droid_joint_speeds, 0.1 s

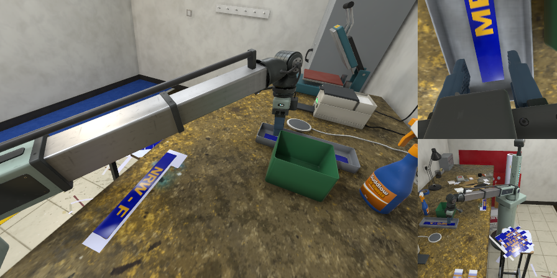R joints 82 106 240 241 -9 -99 51, 156 -966 1050, -13 -14 -98, -71 70 0, 48. Camera -271 -502 1385, 74 -34 -58, -36 -93 10

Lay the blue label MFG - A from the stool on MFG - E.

[-0.22, 0.17, -0.082, -0.083, -0.49, 0.44, -0.42, 0.25]
